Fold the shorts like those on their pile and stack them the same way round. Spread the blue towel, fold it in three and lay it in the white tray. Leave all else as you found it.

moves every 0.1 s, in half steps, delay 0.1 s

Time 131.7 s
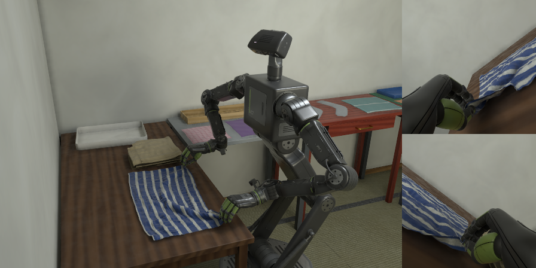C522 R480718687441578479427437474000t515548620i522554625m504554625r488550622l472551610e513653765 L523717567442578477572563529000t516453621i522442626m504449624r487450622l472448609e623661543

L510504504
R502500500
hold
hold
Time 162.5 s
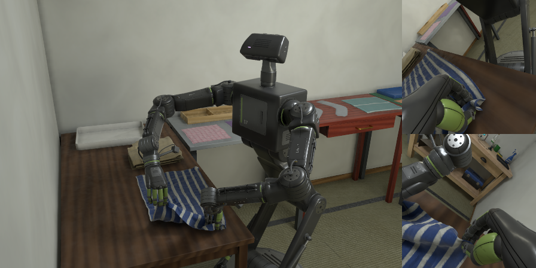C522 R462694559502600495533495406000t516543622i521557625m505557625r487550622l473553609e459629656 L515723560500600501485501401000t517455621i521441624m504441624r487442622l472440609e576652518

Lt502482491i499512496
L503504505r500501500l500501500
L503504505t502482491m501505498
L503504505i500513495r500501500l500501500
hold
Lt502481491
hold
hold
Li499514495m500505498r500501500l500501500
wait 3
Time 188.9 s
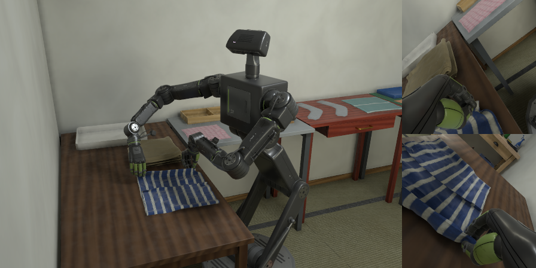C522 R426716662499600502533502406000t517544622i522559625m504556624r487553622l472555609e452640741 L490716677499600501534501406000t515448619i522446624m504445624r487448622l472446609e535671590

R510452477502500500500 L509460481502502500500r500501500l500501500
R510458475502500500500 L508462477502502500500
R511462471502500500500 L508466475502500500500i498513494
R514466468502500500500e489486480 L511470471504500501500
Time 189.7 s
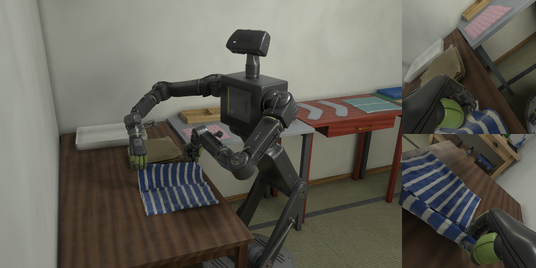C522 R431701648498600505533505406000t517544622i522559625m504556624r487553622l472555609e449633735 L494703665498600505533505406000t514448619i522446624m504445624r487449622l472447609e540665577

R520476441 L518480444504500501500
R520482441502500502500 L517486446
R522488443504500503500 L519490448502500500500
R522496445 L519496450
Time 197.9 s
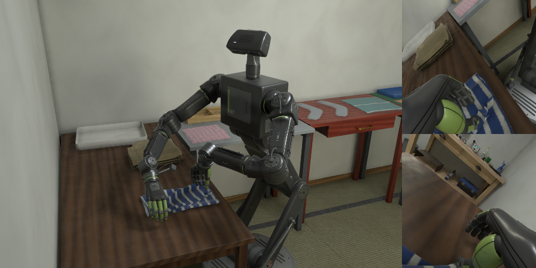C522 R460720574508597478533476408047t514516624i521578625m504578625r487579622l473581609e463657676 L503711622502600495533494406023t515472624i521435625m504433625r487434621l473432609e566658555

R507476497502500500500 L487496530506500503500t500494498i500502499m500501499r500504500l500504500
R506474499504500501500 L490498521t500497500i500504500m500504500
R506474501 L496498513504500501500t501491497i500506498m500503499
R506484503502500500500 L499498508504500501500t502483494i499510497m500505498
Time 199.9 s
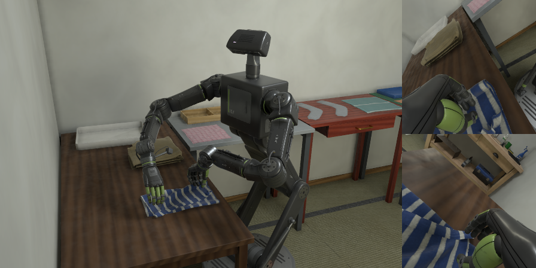C522 R453713597500600500539500408039t515521624i521574625m504575625r487576622l472578609e451644690 L500715629500600500547500412007t515463624i521441625m504441625r487440621l472438609e566663559

R485506552511496504500r500499500e490486523 L502508500500492500500t500502500i500500501m500500501e502500498
R488508547511496504500t500501500i500499500r500499500l500499500e493490517 L502508500500494500500t500504501i500500501m500500501
R490506535513496504500m500499500e498492510 L502508500500496500500m500499500
R494506525511498504500 L504510501
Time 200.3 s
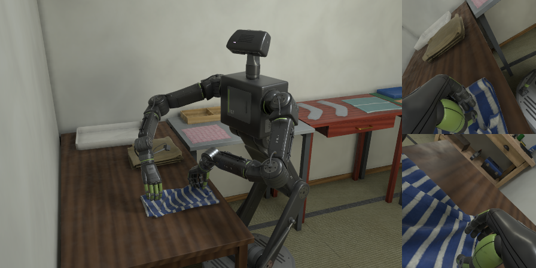C522 R449714609496600509541510410040t515519624i521574625m504574625r487575622l472577609e448640696 L500717629500600500552500414007t515463624i521441626m504441626r487441621l472439609e568663558

R497508516508498503500 L502510500
R498510510 L502510500
R501512506 L502510500
R499514506 L502510500
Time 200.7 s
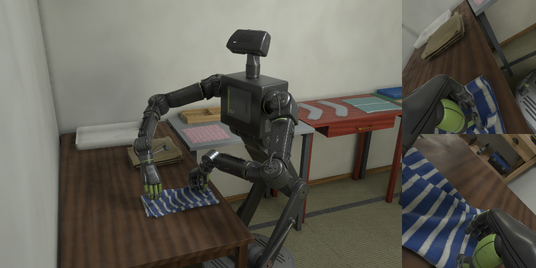C522 R448717613493599515543516411039t515520624i521573625m504574625r487575622l472577609e448640696 L500719629500600500552500415009t515465624i521442626m504441625r487441621l472439609e568664559

R499514506502500502500 L502510500
R501512504 L502508502
R502508502 L502504502
R502506502 L502502500
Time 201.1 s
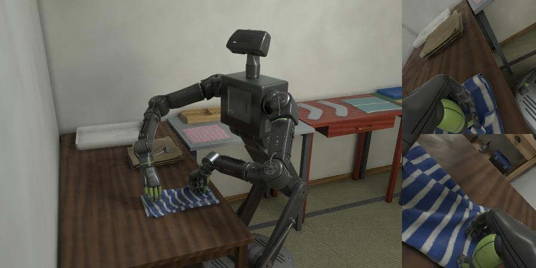C522 R448720614492599515543517411039t515520624i521573625m504574625r487575622l472577609e449642696 L500722628500600500552500415009t515465624i521442626m504441625r487441621l472439609e569665559

L502500500
hold
Li500499499
hold
hold
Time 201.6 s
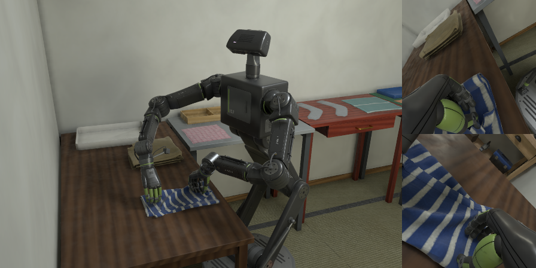C522 R448721614492599515543517411039t515520624i521573625m504574625r487575622l472577609e449642696 L500722628500600500552500415009t515465624i521442625m504441625r487441621l472439609e569665560

R500498502
hold
R501500504 Lt500499499i500499500r500504500l500503500
R501500504 Lt500495499i500501500m500501500l500504500
R498500510500504500500 Lt501491497i500503499m500502499
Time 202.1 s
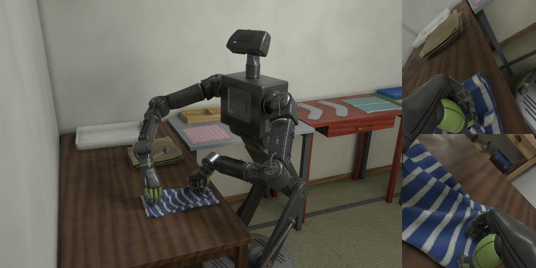C522 R447721614492599515543517411039t515520624i521573625m504574625r487575622l472577609e449642696 L500722628500600500552500415009t515465624i521441625m504441625r487442621l472440609e569665560

R496498513500506500500 Lt501488496i500505498m500503499
R495498517500506500500 Lt501492497i500504499r500501500
R495498517500506500500 Lt499508503i500498502m500499501r500496500l500496500
R495498515500506500500 Lr500496500
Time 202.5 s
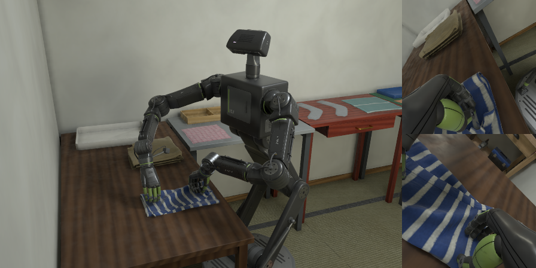C522 R446721617493599516540517410038t515520624i521573625m504574625r487575622l472577609e448642699 L501722628500600500552500415000t516455621i521444624m504444624r487445621l472443609e569665560

R495498515500506500500 Li500498501m500498501
R495498515500506500500
R495498515 Lt500502500i500498500
R498498510500502500500
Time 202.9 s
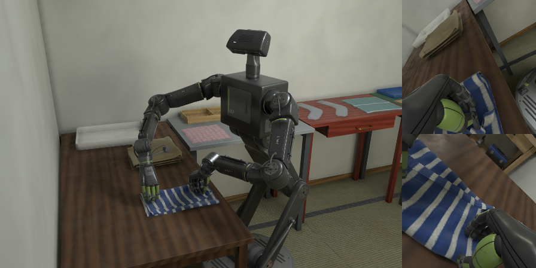C522 R445721620494599516536517408039t515520624i521573625m504574625r487575622l472577609e448642702 L501722628500600500552500415006t515464624i521442625m504442625r487441621l472439609e569665560

hold
hold
R499498508500502500500 Lm500498501
R496498513500504500500e497492508 Li501499501
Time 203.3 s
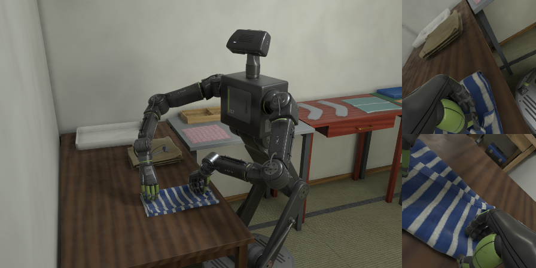C522 R445721621494599516535517408039t515520624i521573625m504574625r487575622l472577609e447642703 L500722628500600500552500415008t515465624i521441625m504442625r487441621l472439609e569665560

R493498515500506500500 Lt500501501
R493496515
R495498515500504500500 Lt500501500
R495498515500504500500
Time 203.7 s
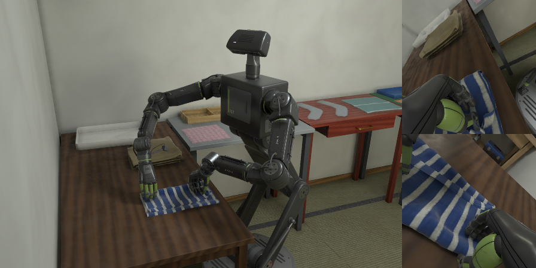C522 R443721624495599516532517407039t515520624i521573625m504574625r487575622l472577609e447640706 L500722628500600500552500415008t515465625i522442626m504441625r487441621l472439609e569666559

R495498515502504500500
R496498513500504500500 Li500499500
R498494510500504500500
R501490504
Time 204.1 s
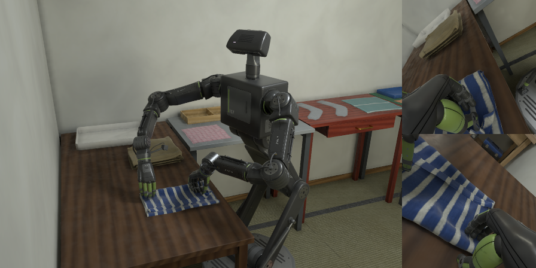C522 R441721627495599517528517406039t515520624i521573625m504574625r487575622l472577609e446640708 L500722628500600500552500415008t515465624i521442626m504441625r487441621l472439609e569666559

R502484498
R502480498 L502500500i499498499
R502480498 Li499498500m499499500
R502484498r500497500l500497500
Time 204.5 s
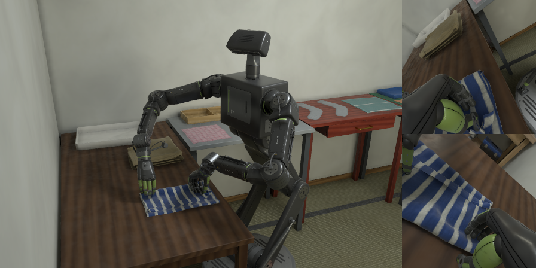C522 R442718627495598517528517406039t515520624i521573625m504574625r487575622l472577609e446639709 L500722628500600500552500415009t515465624i521441625m504441625r487441621l472439609e569666559

R505490493498498500500t500506499i500497499m500498499 Li500501500
R509494485494496499500t500504500i500496500m500496500r500496500l500496500
R514496476494494499500t500508499i500496500m500498500
R520496469494494499500t500502500m500497500r500496500l500496500 Lt500500501m501499501
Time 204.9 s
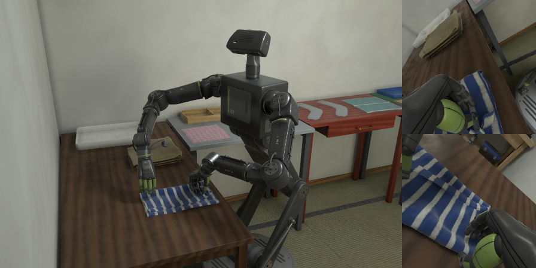C522 R443717625496599514530515406031t515524624i521570625m504571625r487571622l472573609e446638709 L500722628500600500552500415009t515465624i521441625m503441625r487441621l472439609e569666560

R523496463494494497500t500503500i500498500
R523498459492494497500t501511498i500494499m500496499r500496500l500496500 Li501501501
R521498461492494499500t500502500i500496500m500496500e505506470
R520498467494494499500t500503499i500497500m500498500r500496500l500496500
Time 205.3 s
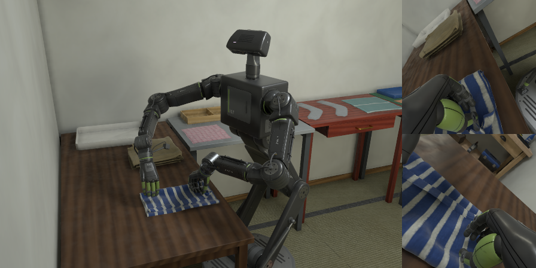C522 R447717616497600509535510407019t516532623i521565625m504568625r487567622l472568609e447641704 L500722628500600500552500415008t515464625i521441626m504441625r487441621l472439609e569666560

R514496476494494499500t499498502i500498501m500497501
R513498486494496497500t500502500i500499500m500499500 Lt500501500i499500499
R505498493496498499500t501514496i499492498m500496499
Rt500503499i500497499m500499499
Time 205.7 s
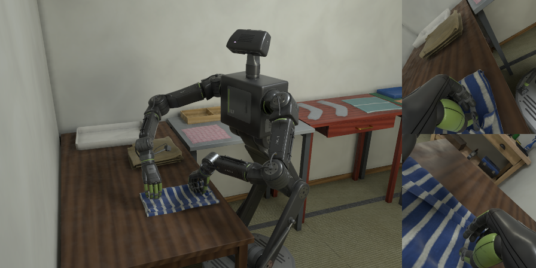C522 R450716611498600506538506408016t516533624i521563625m504565625r487563622l472565609e448642700 L500722628500600500552500415008t515465625i521442625m504441626r487441621l472439609e569665560

Rt500508498i500495499m500497500
R502496502t499495502i500502501m500501501 Lt500501499m499499500
Rt499492502i500504501m500500501
R502498500t499493502i500503501r500499500l500498500
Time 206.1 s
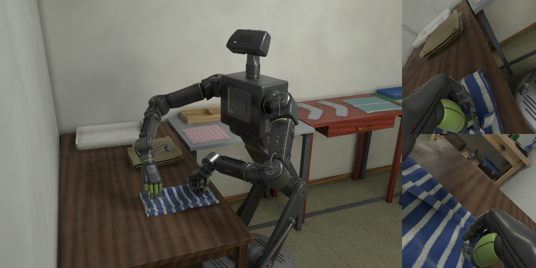C522 R450716611498600505538506408008t515538623i521559625m504563625r487563622l472565609e448642700 L500722628500600500552500415008t515465624i521442625m504441625r487441621l472439609e569665560

R505500497496500499500m500498500 Lt500501500
R507502493494500497500t500499500i500501500m500499500r500498500
R510506488494500497500t501505499i500498499m500499499 Lt500500501i501499501
R513510484494500497500t500502500i500497500m500497500r500497500l500498500
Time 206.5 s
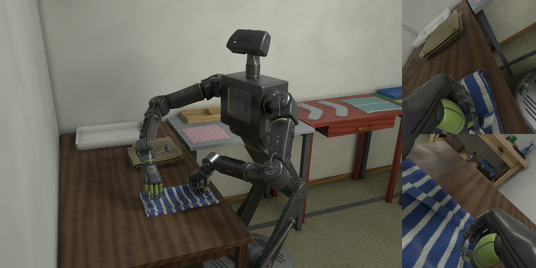C522 R451717610499600503538503408014t515533624i521562625m504562625r487562622l472563609e448643700 L501722628500600500552500415009t515465624i521442625m503441625r487441621l472439609e569665560

R513510486494500499500t501507498i500496499m500498499r500498500 Lm501500500
R508508489494500499500t502515494i500492497m500495498
R505508495t500501500i500499500m500499500
R504508499498500500500t500504499i500498500m500499500
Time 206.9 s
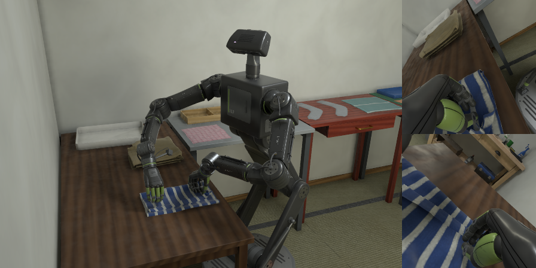C522 R453720607500600499538499408000t516544621i521555623m504558624r487560622l472562609e450646699 L500722628500600500552500415008t515465625i521442626m504441625r487441621l472439609e569665560

R504508501498500500500t499493502i500504501m500502501 Lm500500501
R504510501t500504499i500498499m500498500 Li500499500
R502508502498500500500t500496502i500502501m500501501
R502506502t501504499i500497500m500499500
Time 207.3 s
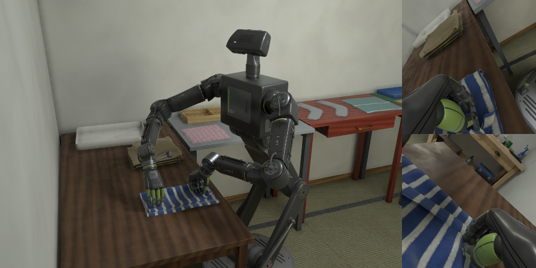C522 R453722606501600498538497408000t516542622i521556624m504558625r487559622l472561609e450648698 L500722628500600500552500415008t515465625i521442626m504441626r487441621l472439609e569665560

R502504502498500500500t501510496i500494498m500497498 Lm499500500
R502504500t499494502i500502501m500501500
R502502500498500500500t499491503m500502501
R502498500
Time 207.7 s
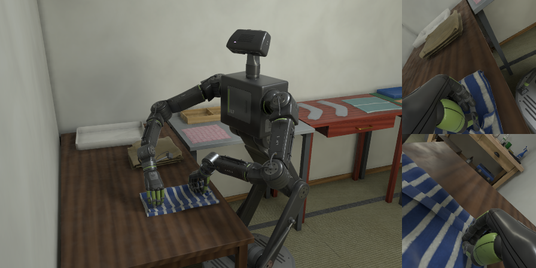C522 R453723607501600496538496408001t515541623i521557625m504558624r487559622l472561609e451649699 L500722628500600500552500415008t515465625i521441626m504442626r487441621l472439609e569665560

hold
Rt500496501 Li499500500
Rt500494501i500502500m500502500r500502500l501502500 Lt500503499i499497499m501497499r500498500l500498500
R502500500 L502500498t500504499m501496499
R503500496t500492501i500504500m500504500r500504500l500504500 L505500497t500507500i500494500m501494500r500496500l500495500
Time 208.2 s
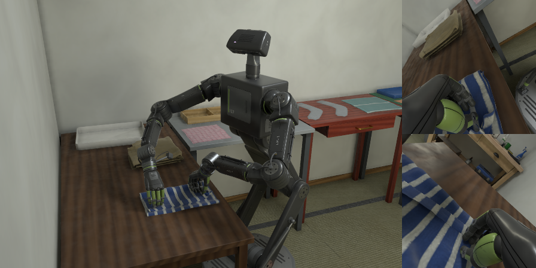C522 R453723606501600496538496408010t515534624i521559625m504560625r487560622l472563609e451650699 L501722628500600500552500415010t515466624i520440625m504440625r487440621l472438609e569665560

R503500496 L505500497t500507500i500494500m500496501
R505500497t500491500i500504500m500504500r500504500l500504500 L505500495502500502500t500509500i500492500m500494501r500495500l500495500
R505500497i500503500 L505500495t500509500m499495500
Rt500491500i500504500m500504500r500504500l500504500 L505500495t500510501i501494501m499492501r500495500l500495500
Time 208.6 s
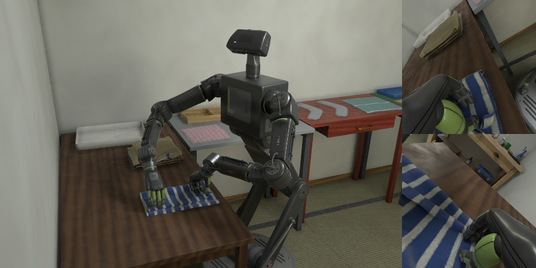C522 R454723605501600496538496408021t515528624i521564625m504564625r487565622l472567609e451650698 L501722627499600501552501415023t515472623i520433624m504435625r487435621l472432609e570665559

R502500498 L505500497i501498501m499493501
R503500496t500492500i500504500m500504500r500504500l500504500 L505500497t501509501i501497501m500492501r500495500l500495500
R503500496i500503500 L505500497i500497500m500493500
R503500496t500492500i500505500m500504500r500504500l500504500 L505500495t501509500i500494500m500492500r500495500l500495500
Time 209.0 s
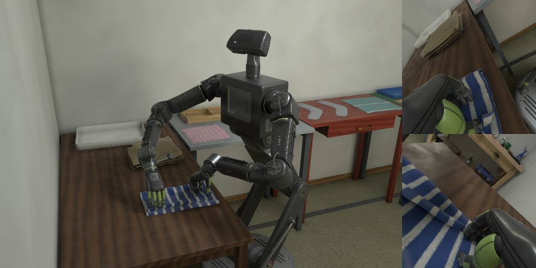C522 R454723604501600496538496408032t515522624i521568625m504569625r487569622l472571609e451650697 L502722626499600501552501415036t515479624i521429625m504427625r487429621l472427609e571665558

R503500496502500500500 L505500495t500508500
R505500497t500493500i500504500m500504500r500504500l500504500 L505500495t500510500i500493500m500493500r500495500l500495500
R505500497t500495501m500503500 L505500495i500494500
R505498497t500494501i500504500m500504500r500504500l500504500 L505500497t500508500i500493500m501494500r500495500l500496500
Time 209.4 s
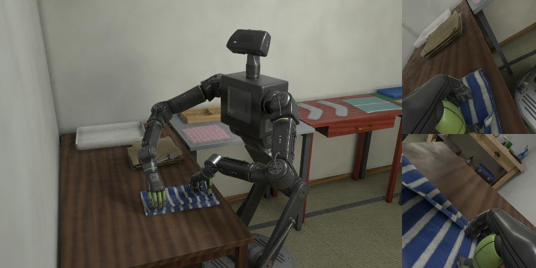C522 R454723603501600497538497408042t515516624i521573625m504573625r487574622l472576609e452650695 L503722625499600501552501415050t515486624i521422625m504419625r487424621l472421609e572664558

Ri500504500m500503500 L505500497
R503500496500500500500t500494500i500507500m500505500r500505500l500505500 L505500497t501507500i499494500m500496500r500495500l500496500
R505500497i500507500 L505500495
R505500497i500507500 L505500495i500499500
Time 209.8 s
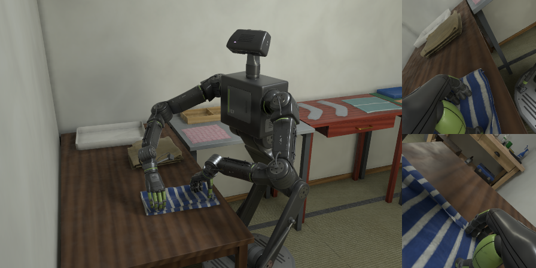C522 R455723602501600497538497408050t515513624i521577625m504577625r487578622l472581610e452650694 L503722624499600501552501415061t515492624i521415625m504415625r487418621l472417609e573664557

Rm500502500 Lt500494500i500503500m500500501r500503500l501502500
Rt500499500 Lt501484500i500508500m500504500
Rt500505500i500498500m500500501r500495500l500495500 Lt501475497i500512499m500507499l500502500
Rt500512499i500494500m500497500 Lt502477496i500511499m500508499r500502500l500502500
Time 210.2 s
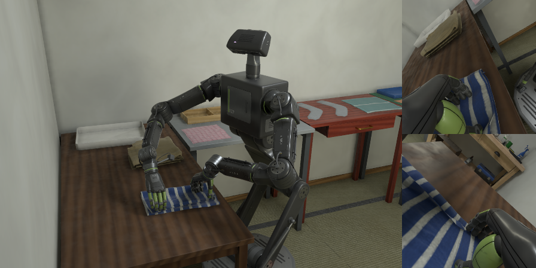C522 R455723602501600497538497408055t515511624i521582625m504579625r487580622l472582609e452650694 L504722623499600501552501415050t515483624i521420625m504416625r487420621l473418609e574663557

Rt501519498i500490500m500495500 Lt501488498i500508499m500507500r500505500l500506500
Rt501519497i500490499m500495499r500497500l500498500 Lt500499501i500504500m500505500r500507500l500507500
R502500500500500500500t501510498m500495499r500495500l500496500 Lt499504502m500504500r500507500l500507500
Rt500502501m500496500r500494500l500493500 Lt499505502r500506500l500505500
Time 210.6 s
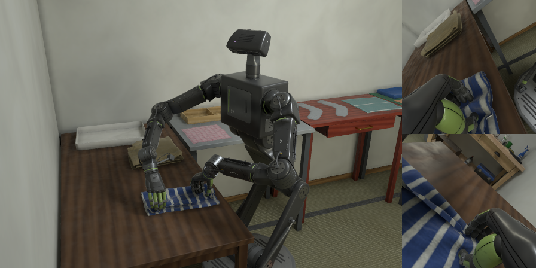C522 R455723602501600497538497408028t516530622i521572625m504573624r487574622l472576609e452650694 L504722623499600501552501415026t516468622i521429624m504424624r487426622l473425609e574664557

Rt499496501i500498500r500495500 Lm500502500r500504500l500504500
Rt499496502m500498501r500496500l500496500 Lt499503501r500503500l500503500
R502498502t499496501r500497500l500497500 Lt500503501i500500501m500501501
Lm500501501
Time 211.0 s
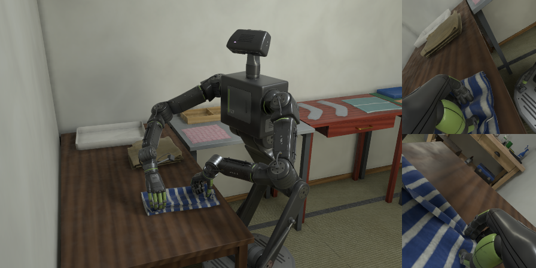C522 R455723602501600497538497408027t515528623i521570625m504570625r487567622l472569610e452650694 L504722623499600501552501415028t515471624i521430625m504426625r487432622l472430609e574663557

Rm500499500r500498500l501498500 Lr500501500l500501500
Ri500500501 Lm500502500r500502500l500502500
Rt500498501
Rt500497500 Lt500502500m500501500
R502500498t500493500i500504500m500504500r500506500l499506500 L504502499t500508501i500495500m500496500r500494501l500494501
R503500496t500491500i500507500m500508500r500510500l499511500 L505502497t500510501i500493500m500495500r500489500l500490500
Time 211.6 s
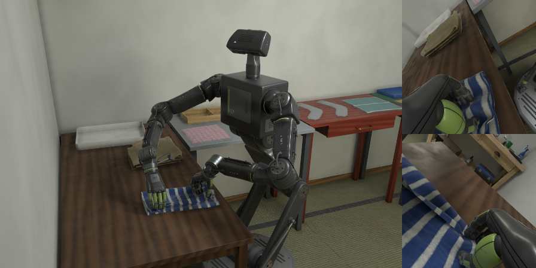C522 R455723602501600497538497408029t515526624i521570625m504569625r487565622l473567610e452650694 L504722623499600501552501415029t515473624i521430625m504427625r487434622l472432610e574663557

R505500497t500486501i500513500m500514500r500516500l500517500 L505500495t500520500i500484500m500486500r500480500l500481499
R505500497t500490501i500508500m500509500r500511500l501510500 L505502495t500512500i501493500m500494500r500491499l500491499
R503500496t500486500i500511500m500512500r500511500l501507500 L505502495t500520499i501486499m500487499r500488500l501491499
R503500496502500500500t500487500i500506500m500509500l500505499e500494490 L505502495t500513500i500495500m500493500r500495500l500496500
